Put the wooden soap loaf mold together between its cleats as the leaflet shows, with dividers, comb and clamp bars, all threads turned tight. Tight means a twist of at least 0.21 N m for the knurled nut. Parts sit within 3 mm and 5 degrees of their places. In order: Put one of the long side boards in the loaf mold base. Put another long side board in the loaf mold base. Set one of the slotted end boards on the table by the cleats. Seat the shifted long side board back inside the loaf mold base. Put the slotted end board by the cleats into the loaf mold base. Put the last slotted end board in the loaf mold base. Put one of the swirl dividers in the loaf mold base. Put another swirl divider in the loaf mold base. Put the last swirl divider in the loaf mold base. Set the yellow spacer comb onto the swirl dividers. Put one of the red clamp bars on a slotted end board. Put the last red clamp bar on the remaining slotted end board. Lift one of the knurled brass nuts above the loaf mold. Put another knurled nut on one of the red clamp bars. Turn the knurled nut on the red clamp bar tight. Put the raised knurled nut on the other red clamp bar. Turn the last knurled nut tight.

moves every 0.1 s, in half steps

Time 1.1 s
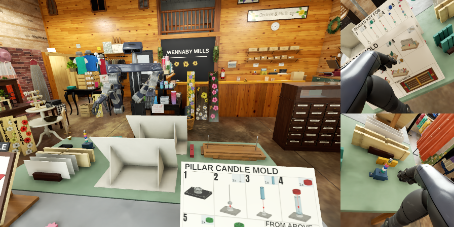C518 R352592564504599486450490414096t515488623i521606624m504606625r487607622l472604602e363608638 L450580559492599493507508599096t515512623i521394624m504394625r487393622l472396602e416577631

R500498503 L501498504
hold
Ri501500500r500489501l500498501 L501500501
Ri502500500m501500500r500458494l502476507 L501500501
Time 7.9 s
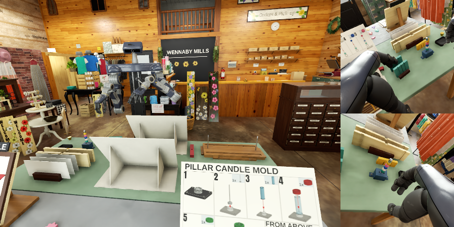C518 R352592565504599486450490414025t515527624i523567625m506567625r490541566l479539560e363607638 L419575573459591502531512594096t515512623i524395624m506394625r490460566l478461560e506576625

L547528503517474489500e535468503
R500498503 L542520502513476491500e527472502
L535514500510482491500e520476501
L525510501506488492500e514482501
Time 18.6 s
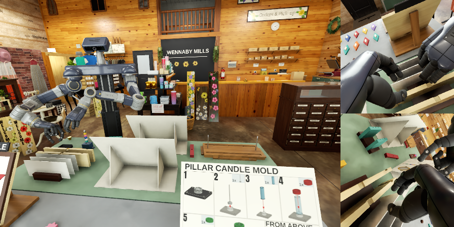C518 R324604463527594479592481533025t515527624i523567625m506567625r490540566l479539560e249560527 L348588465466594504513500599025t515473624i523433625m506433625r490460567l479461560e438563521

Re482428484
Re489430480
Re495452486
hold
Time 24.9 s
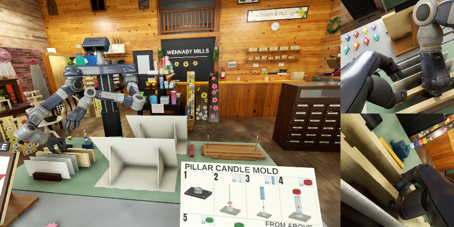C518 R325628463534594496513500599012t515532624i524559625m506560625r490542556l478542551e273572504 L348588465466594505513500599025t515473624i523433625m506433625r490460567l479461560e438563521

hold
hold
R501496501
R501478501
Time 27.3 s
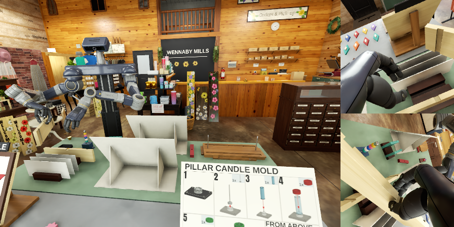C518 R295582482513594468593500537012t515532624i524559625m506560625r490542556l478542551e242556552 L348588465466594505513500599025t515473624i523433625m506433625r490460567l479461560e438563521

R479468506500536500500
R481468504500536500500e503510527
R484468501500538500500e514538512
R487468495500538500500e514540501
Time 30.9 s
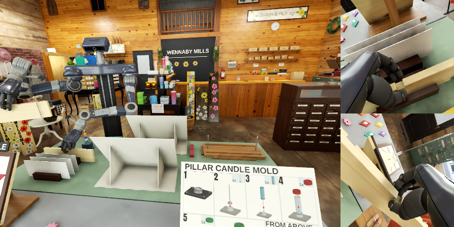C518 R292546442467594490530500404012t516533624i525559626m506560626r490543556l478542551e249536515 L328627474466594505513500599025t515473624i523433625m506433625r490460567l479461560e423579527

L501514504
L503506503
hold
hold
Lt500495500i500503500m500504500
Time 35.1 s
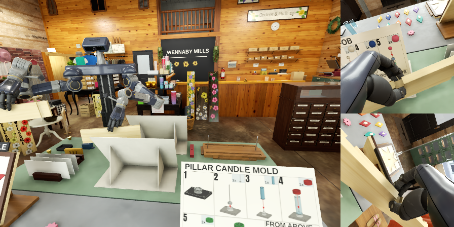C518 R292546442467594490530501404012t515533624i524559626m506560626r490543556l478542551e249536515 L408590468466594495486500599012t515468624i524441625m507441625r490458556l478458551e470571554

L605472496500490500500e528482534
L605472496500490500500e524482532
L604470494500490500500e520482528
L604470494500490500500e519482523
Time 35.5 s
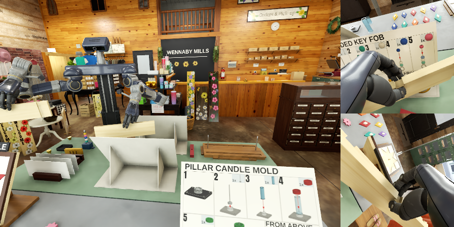C518 R292546442467594490530500404012t515533624i524559626m506560626r490543556l478542551e249536515 L431585466466594492478500598012t515468624i524441625m507441625r490458556l478458551e476568562

L601472497500490500500e518480519
L595474497499490499500e516480515
L577478497499492499500t502490497m499507497r500499500e511484509
L555482498500494500500e508486503
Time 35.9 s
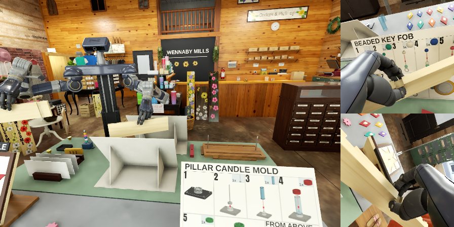C518 R292546442467594490530500404012t515533624i524559626m506560626r490543556l478542551e249536515 L452580465467594490471501596012t515468624i524441625m507441625r490457556l478458551e479564566

L527490500
hold
Rm500495498
L498498504
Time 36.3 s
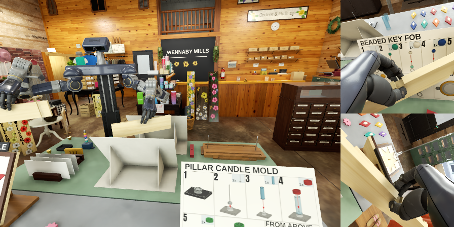C518 R292546442467594490530500404012t515533624i524559626m506560626r490543556l478542551e249536515 L455579464467594490470500596012t516468625i524441625m506442625r490457556l478458550e480563566

hold
hold
B500501500
B500504499
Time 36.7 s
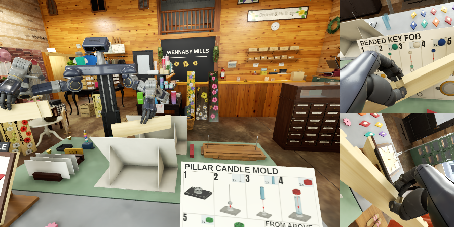C518 R292546442467594490530500404012t515532624i524559626m506560625r490543556l478542551e249536515 L455579464467594490470500596012t516468625i524441625m506442625r490457556l478458550e480563566

B499510497
B499515496
B498520494
B498525493
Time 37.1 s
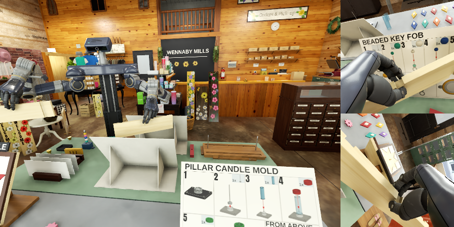C518 R295546445467594491528500404012t515532624i524559626m506559625r490543556l478542551e254536519 L459579465467594490472500596012t516468625i524441625m506442625r490457556l478458550e485563567

B498529492
Lt500489497 B498533491
B497538489
B497543488
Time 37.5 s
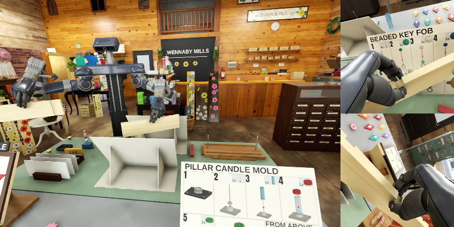C518 R304546451467594492526500403012t515532624i524559626m506560625r490543556l478542551e265536527 L468579467467594491474500597012t516468625i524441625m506442625r490457556l478458550e498563568

B496547487
B496550487
B496553486
B496557484
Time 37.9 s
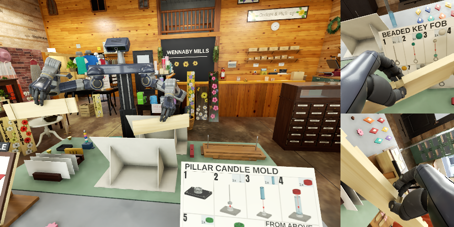C518 R320546462467594493522500402012t515532624i524559626m506560625r490543556l478542551e284536539 L485579471466594492478500598012t516468624i524441625m506442625r490457556l478458550e518563570

B496560483
B496562483
B496565482
B496567482
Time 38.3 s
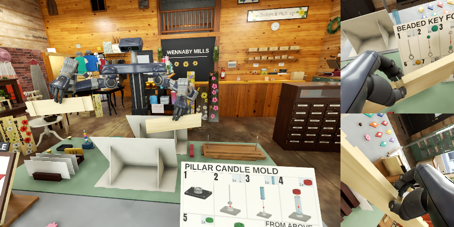C518 R339546474466594495516500401012t515532624i524559626m506559625r490543556l478542551e307536552 L504579474466594494484500599012t516468625i524441625m506442625r490457556l478458550e542563571

B495568481
B495569481
L501496504 B495571480
B495572480
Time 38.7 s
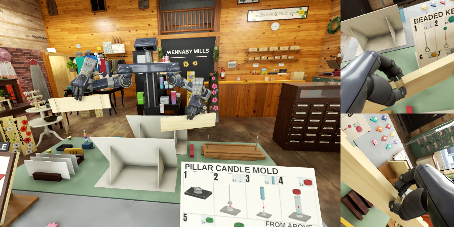C518 R361546486466594497510500401012t515532624i524559626m506559625r490543556l478542551e334536566 L526579476466594496489500599012t516468624i524441625m506442625r490457556l478458550e570563571

B495571480
B496571481
B496571481
B495570481
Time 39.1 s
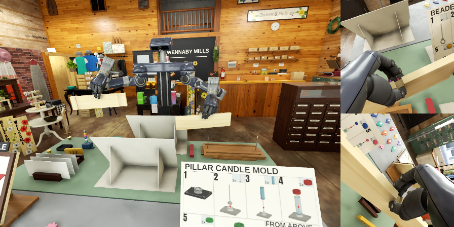C518 R385546497466594499504500400012t515532624i524559626m506559625r490543556l478542551e362536578 L549579477466594498495500600012t516468625i524441625m506442625r490457556l478458550e598563569

B495569481
B496567481
Lt499490497 B496565482
B496563483
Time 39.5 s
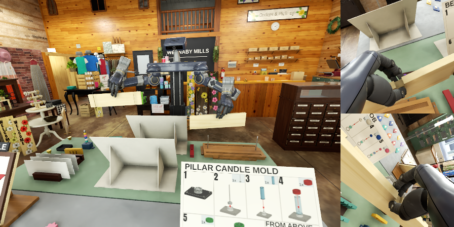C518 R408546506466594501499500400012t515532624i524559626m506559625r490543556l478542551e389536588 L570579477465594500501500600012t516468624i524441625m506442625r490457556l478458550e625563566

B496561483
B496558484
B496554485
B496551486
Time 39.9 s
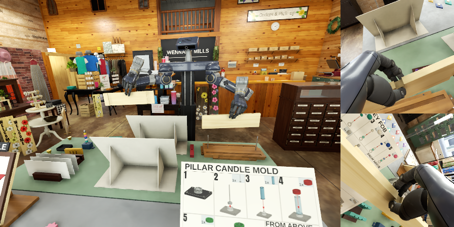C518 R428546512466594503494500400012t515532624i524559626m506559625r490543556l478542551e413536596 L589579475465594502506500600012t515469624i524441625m506442625r490457556l478458550e647563561

B496547487
B497543488
B497539489
B497535490
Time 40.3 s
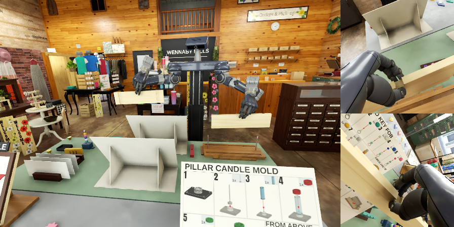C518 R443546516466594504490500401012t515532624i524559626m506559625r490543556l478542551e432536601 L602579474465594503510500600012t515469624i524441625m506442625r490457556l478458550e664563557

B498531491
B498526493
B498521494
Lt501489498i499503499 B499516496
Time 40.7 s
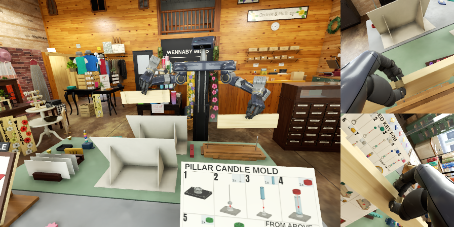C518 R453546519466594505488500401012t515532624i524559626m506559625r490543556l478542551e443536603 L611579472465594504512500599012t515469624i524441625m506442625r490457556l478458550e675563555

B500511497
B500506498
hold
hold
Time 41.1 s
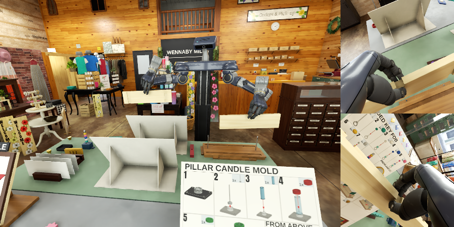C518 R455546519466594505487501401012t515532624i524559626m506559625r490543556l478542551e446536604 L613579472466594504513500599012t515468625i523441625m506442625r490457556l478458550e677563554

hold
hold
hold
hold
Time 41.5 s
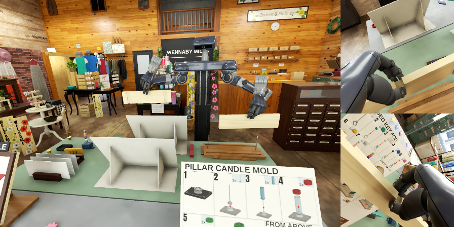C518 R455546519466594505487500401012t515532624i524559626m506559625r490543556l478542551e446536604 L612579472466594504513500599012t515468625i523441625m506442625r490457556l478458550e677563554

R510484502
R517472501t500508498i499494498m500495497
R540476499
R564486495
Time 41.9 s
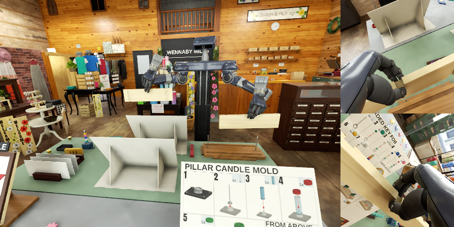C518 R459543519466594505487500401012t515532624i524559626m506559625r490543556l478542551e446534601 L612579472466594504513500599012t515468625i523441625m506442625r490457556l478458550e677563554

R588500492499500501500e509480454
R602514490e514482444
R605520490e516470444
R604522489e519460444
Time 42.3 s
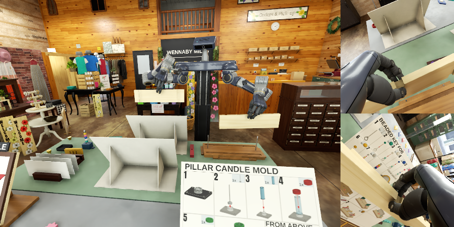C518 R480545516465594504487500401012t515531624i524558626m506559625r490543556l478542551e449529590 L613579472466594504513500599012t515468625i523441625m506442625r490457556l478458550e677563554

R602524490e525454442
R604526491499500501500e533468429
R604530491e541480421
R602532490e550478421
